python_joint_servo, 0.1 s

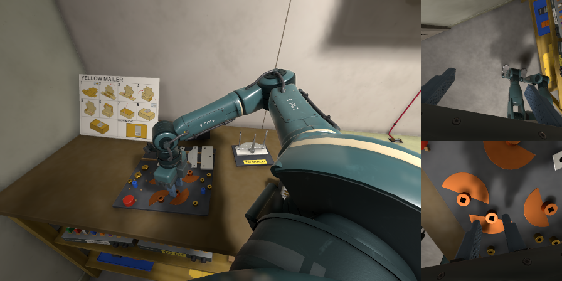R joints 98 56 -114 116 -94 73 34, 400 -242 47, 0 0 -100, 42 -91 0, 33. L joints -14 126 26 88 125 -99 14, 402 421 359, 0 0 -100, 0 -100 0, 110. Torso joints 374. Base. Head -48 37. Camera 87 -65 496, 53 -59 -60, -74 -67 0
right.servo_j([1.709, 0.980, -1.991, 2.021, -1.635, 1.268, 0.598])
right.gripper.move(0.033)
left.servo_j([-0.239, 2.201, 0.458, 1.538, 2.183, -1.725, 0.238])
left.gripper.move(0.110)
torso.move(0.374)
base.move(0.000, 0.000, 0.000)
head.move(-0.838, 0.645)

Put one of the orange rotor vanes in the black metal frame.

right.servo_j([1.683, 0.977, -1.999, 2.014, -1.661, 1.242, 0.607])
